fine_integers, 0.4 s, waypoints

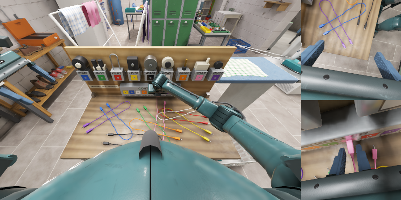R 590 -44 89, 49 0 -87, 1 -100 0, 23. L 380 405 324, 1 -44 -90, -100 -1 -1, 110. Base. Head 0 49. Camera 108 0 574, 66 0 -75, 0 -100 0
59043,-4392,8930,30393,124,7877,2290,38031,40486,32358,19776,-19703,4629,11000,0,0,0,4,8511

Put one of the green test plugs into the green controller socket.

55569,-3620,11363,30550,1288,7953,2290,38020,40488,32354,19777,-19703,4626,11000,6,0,0,8,8506
